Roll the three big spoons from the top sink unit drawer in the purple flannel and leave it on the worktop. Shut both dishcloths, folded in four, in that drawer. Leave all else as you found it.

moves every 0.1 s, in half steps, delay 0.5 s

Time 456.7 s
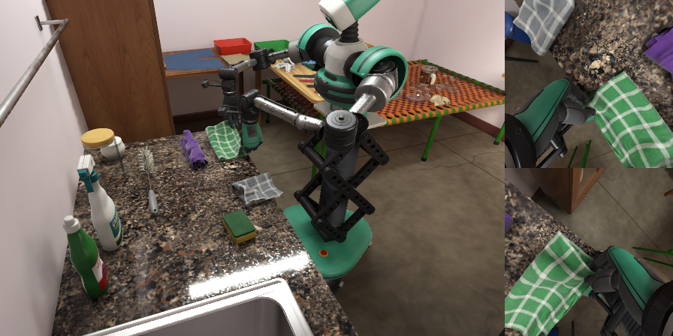C535 R470665565522574437475567570000t512545623i521550626m502551628r487547622l473549609e504619652 L485665521478575563475433570000t516459625i522449626m506455624r487453621l472451610e559616462

hold
hold
hold
R499500502
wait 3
L500500500
L500502500
L500504500
L500504500
L498504499500502500500
L499506497
L501506498
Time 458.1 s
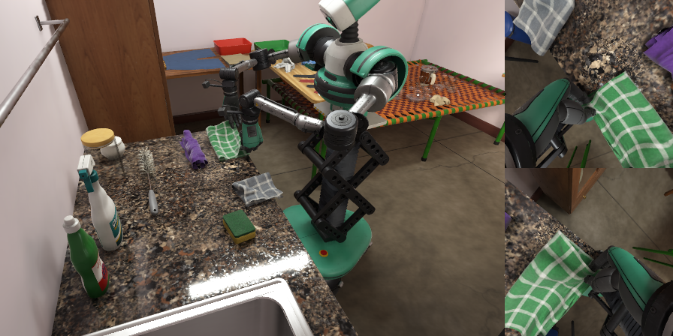C535 R471665565522574437475567570000t512545623i521550626m502551628r487547622l473549609e504620653 L485665521478575563475433570000t516459625i522449626m506455624r487453621l472451610e559616462

L500504500
L500504500
L500504500
L500504500
L498504499
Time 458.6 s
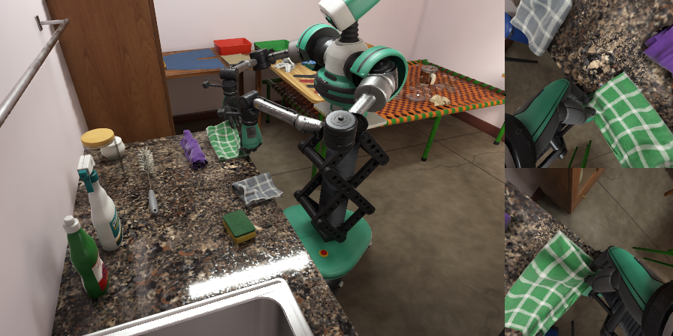C535 R471665565522574437475567570000t512545623i521550626m502551628r487547622l473549609e504620653 L484666521479575563476433570000t516459625i522449626m506455624r487453621l472451610e559617462

hold
hold
hold
R500500500
R500502500
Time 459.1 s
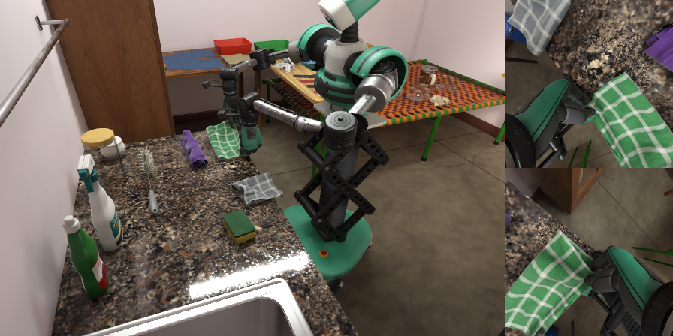C535 R471665565522574437475567570000t512545623i521550626m502551628r487547622l473549609e504620653 L484667521479575563475433570000t516459625i522449626m506455624r487453621l472451610e559617463

R500504500
R500504500
R500504500
hold
R500502500
R500504500
R500504500
